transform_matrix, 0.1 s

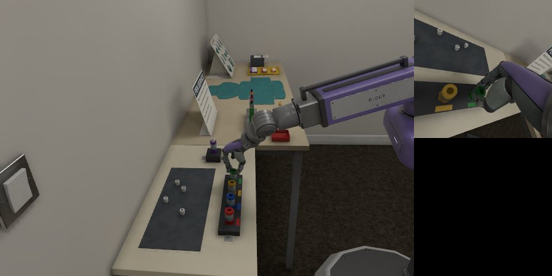R 635 128 65, 0 1 -100, 92 -40 -1, 19, tips 14 29 122, 24 62 123, 6 64 123, -8 28 65, -17 31 56. Base. Camera 423 1030 671, 28 -84 -46, -96 -29 -6
matrix: 0.398 0.918 -0.001 0.635 0.918 -0.397 0.013 0.128 0.012 -0.006 -1.000 0.065; gripper: 0.019; thumb: 0.014 0.029 0.122; index: 0.024 0.062 0.123; middle: 0.006 0.064 0.123; ring: -0.008 0.028 0.065; little: -0.017 0.031 0.056
base: 0.000 0.000 0.000

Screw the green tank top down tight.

matrix: 0.787 0.617 -0.002 0.636 0.617 -0.787 0.001 0.128 -0.001 -0.002 -1.000 0.064; gripper: 0.004; thumb: 0.016 0.045 0.117; index: 0.022 0.054 0.121; middle: 0.006 0.056 0.120; ring: -0.008 0.028 0.064; little: -0.017 0.031 0.057
